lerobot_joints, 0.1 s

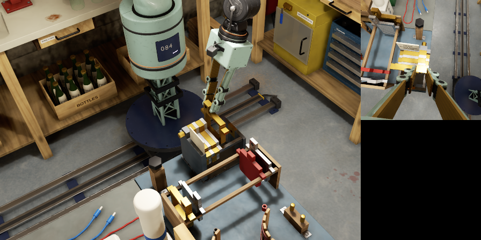R joints 4 32 110 -32 40 112, 740 -162 242, 1 -34 -94, -100 1 -1, 29. Torso joints 153. Base. Camera 1597 -715 1227, -62 31 -72, 52 85 -8
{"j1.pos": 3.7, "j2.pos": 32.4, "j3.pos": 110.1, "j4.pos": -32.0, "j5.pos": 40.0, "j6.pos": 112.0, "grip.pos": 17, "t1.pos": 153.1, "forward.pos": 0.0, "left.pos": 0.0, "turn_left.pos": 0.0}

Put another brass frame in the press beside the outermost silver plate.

{"j1.pos": 3.6, "j2.pos": 34.7, "j3.pos": 111.7, "j4.pos": -36.0, "j5.pos": 36.6, "j6.pos": 116.7, "grip.pos": 10, "t1.pos": 153.2, "forward.pos": 0.0, "left.pos": -0.2, "turn_left.pos": 0.0}
